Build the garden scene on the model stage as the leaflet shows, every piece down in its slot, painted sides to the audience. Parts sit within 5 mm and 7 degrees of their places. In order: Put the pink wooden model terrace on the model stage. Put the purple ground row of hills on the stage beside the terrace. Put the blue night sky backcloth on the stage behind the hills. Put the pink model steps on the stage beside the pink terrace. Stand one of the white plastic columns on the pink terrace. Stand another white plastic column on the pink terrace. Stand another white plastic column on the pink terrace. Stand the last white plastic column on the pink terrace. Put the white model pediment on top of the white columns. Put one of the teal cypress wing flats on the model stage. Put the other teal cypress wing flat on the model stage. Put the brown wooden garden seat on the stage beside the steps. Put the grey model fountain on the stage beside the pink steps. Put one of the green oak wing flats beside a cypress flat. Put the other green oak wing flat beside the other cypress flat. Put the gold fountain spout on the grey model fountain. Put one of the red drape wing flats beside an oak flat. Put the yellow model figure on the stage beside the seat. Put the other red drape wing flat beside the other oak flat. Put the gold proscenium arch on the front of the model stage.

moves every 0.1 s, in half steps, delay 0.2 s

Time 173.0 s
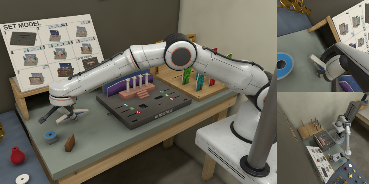C529 R425654476522589541435482574038t521537677i534596678m509596678r486557594l469556585e533564431

Rt500505500i500494500m500495500
Rt500505500i500494500m500495500
Rt500505500i500494500m500495500
Rt500502500i500494500m500495500
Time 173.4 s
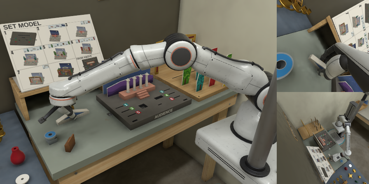C529 R425654476522589541435482574023t522544677i534588678m509590678r486557594l469556585e533564431

Rt500505498i499497499m499499499r500500499
Rt501513496i499495498m499496498r500500496l501500497
Rt502520494i498493497m499494497l501501496
R503492501t502519494i498491497m500492497r500500496
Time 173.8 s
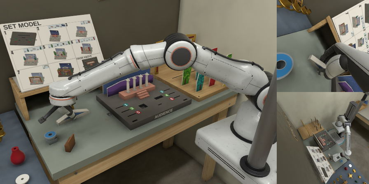C529 R425654476522589541435482574020t521545677i534586678m509588678r486557592l470556584e533564431

R503466501t502519495i498490497r500500496l501501496
R503434501m500492497r500500496
R505400502r500501496l500501497
R513382507r499501496l500501497
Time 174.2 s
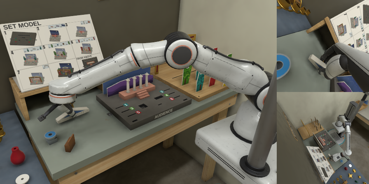C529 R425647476522589541435482574019t521547677i533586678m509588678r486557587l470557578e535561431

R532382520500502500500
R556398535r499501496l500501497
R576422549499502498500
R592442559498504496500l500501497
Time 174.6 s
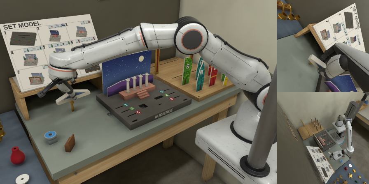C529 R431624480522589541435482574019t521547677i533586678m509588678r486558583l469558575e544547433

R600456564i499490497r500502498
R600460564499504498500
R600460564499504498500
R598462565498504496500
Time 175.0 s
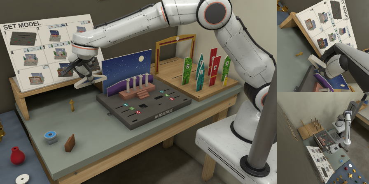C529 R452613493523589539437483575019t521547677i534586678m509588678r486560580l469559572e561530438

R600462566
R602462565498504496500
R602462565
R599466567499504498500
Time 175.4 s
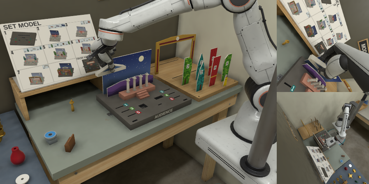C529 R474606507525589538438485577019t521547677i534586678m509588678r486560580l469559572e579520441

R597486563499504498500
R591514560498502496500
R565552541
R535578520
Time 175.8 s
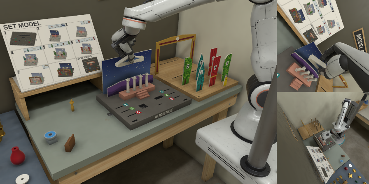C529 R495603521527589536439487578019t521547677i534586678m509588678r486560580l469559572e594515441

R513574507
R504550503
R502524499
hold
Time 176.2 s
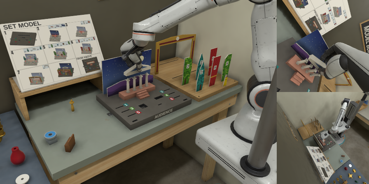C529 R499618524528589536439487578019t521547677i534586678m509588678r486560580l469559572e591516443

hold
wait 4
R504500498500502500500
R504502498501504502500
R502504499502504504500
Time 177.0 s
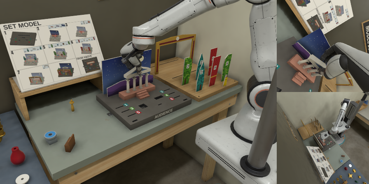C529 R499619524528589536439487578019t521547677i534586678m509588678r486560580l469559572e591516443

R503504501504504503500
R503502501
R502502499
hold
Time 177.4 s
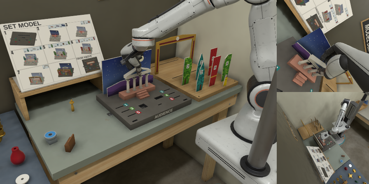C529 R499620524527589537442485580019t521547677i534586678m509588678r486560580l469559572e590516443

R504502500
R504502500
R503502501
hold
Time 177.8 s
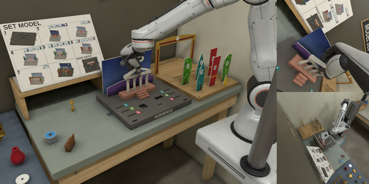C529 R500621524527589537442485580019t521547677i534586678m509588678r486560580l469559572e589516443

R502500499
R502502499
R504506500
R504506500
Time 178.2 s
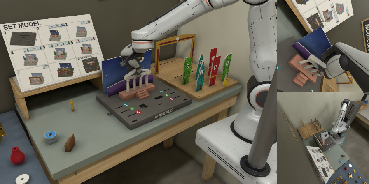C529 R499622524527589537442485580019t521547677i534586678m509588678r486560580l469559572e589517443

hold
R502500499
hold
hold
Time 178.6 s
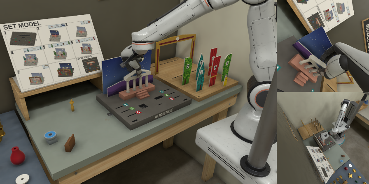C529 R499623524527589537442485580019t521546677i534586678m509588677r486560580l469559572e589517444

Rt501510497i499495498m500496498
Rt501500500i500499500m500499500
Rt500499500i500501500m500501500
Rt500499500i500502500m500502500
Rt500499500i500502500m500503500
Rt500498500i500503500m500503500
Rt500494500i500506500m500505500r500500504l501498504
Rt500495500m500503500r500498505l500498504
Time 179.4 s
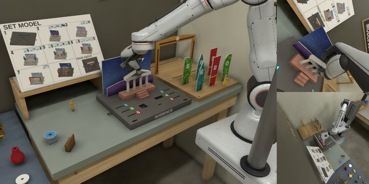C529 R499623524527589537442485580024t521544677i534589678m509591678r486560580l469559572e589517444

Rm500501500r500496506l501497508
Rr500498507l500499505
Rr500499506l500500504
Rr500501505l501500502
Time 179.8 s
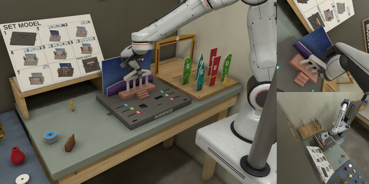C529 R499623524527589537442485580034t521539677i534594678m509594678r486557586l469556579e589517444

Rr500500503l501500502
R503496501r500500503l501500502
R503482501l500500502
R503458501l500499502
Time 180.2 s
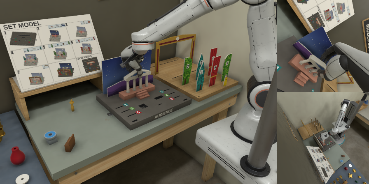C529 R499623524527589537442485580034t521539677i534594678m509594678r486557592l470556582e589517444

R512430505498500501500
R527406513496500502500
R555410528494500505500l501500500
R586442546491500509500i500499500
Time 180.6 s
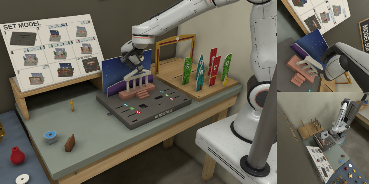C529 R501612525527589536442485580034t521539677i534594678m509594678r486557594l469555584e596515441

R608476558488500508500
R616492560487500509500
R616496560488500511500
R617498562489500510500
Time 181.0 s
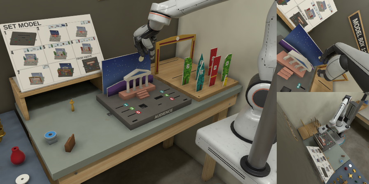C529 R520602534521593529442488580033t521539677i534593678m509594678r486557594l470556584e612512435

R611498560489500510500
R605498557490500507500
R599496553490502507500
R598498551490502507500
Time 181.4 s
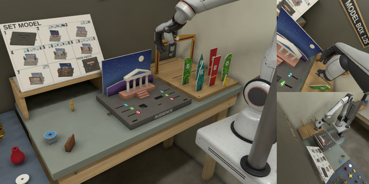C529 R543602546513597520442491581033t521539677i534593678m509594678r486557594l470556584e617513429

R597500550489500505500
R603502553489500505500
R608502560488500508500
R613502559488500508500
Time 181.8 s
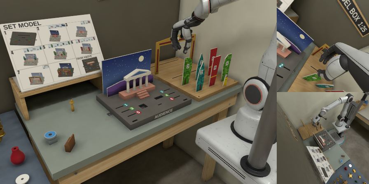C529 R564602557507599512442494581033t521539677i534593678m509594678r486557594l470556584e614512432

R610502559488498506500
R585512544491498505500
R555526528495500503500
R525522510
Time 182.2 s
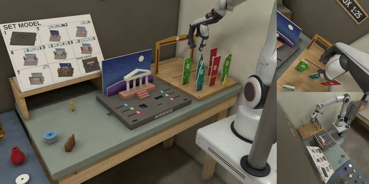C529 R587602569499600503441497581033t521539677i534593678m509594678r486557594l470556584e614513445

R507508501
hold
hold
hold
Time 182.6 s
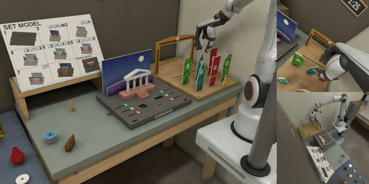C529 R592606571498600501442498581033t521539677i534593678m509594678r486557594l470556584e614514448

hold
R499500498
R497500499
hold
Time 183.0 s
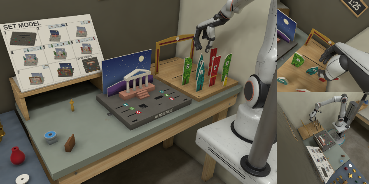C529 R592606571499600501442498581033t521539677i534593678m509594678r486557594l470556584e614514448

hold
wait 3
R501524497t500506500i500494500m500496501
R501550497
R500568496t500506500m500495500
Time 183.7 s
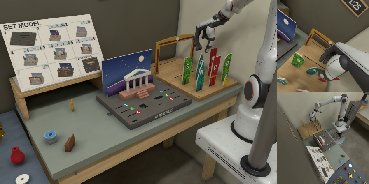C529 R592607571499600502442498581033t521539677i534593678m509594678r486557594l470556584e614514448

R499566498500498500500t501504499i499497499m500497499
R501556497t500501500i500499500
R501540497
R501520497t500499500i500501500
